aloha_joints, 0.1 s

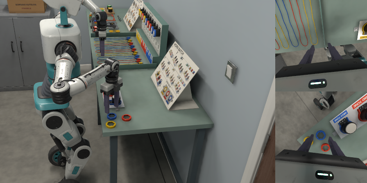R joints 117 108 -112 138 88 -98 -95, 247 -404 60, 0 0 -100, 81 59 0, 67. L joints 137 47 -126 130 -65 73 -118, 330 194 131, 0 0 -100, -13 -99 0, 60. Torso joints 342. Base. Camera -80 -1683 937, 30 81 -50, 95 -32 5
[2.389, 0.824, -2.201, 2.268, -1.137, 1.273, -2.068, 0.47, 2.041, 1.887, -1.952, 2.409, 1.529, -1.718, -1.660, 0.52, 0.342, 0.000, 0.000, 0.000]

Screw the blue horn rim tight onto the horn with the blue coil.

[2.389, 0.824, -2.201, 2.269, -1.137, 1.272, -2.067, 0.47, 2.016, 1.887, -1.974, 2.402, 1.502, -1.689, -1.681, 0.52, 0.342, 0.000, 0.000, 0.000]
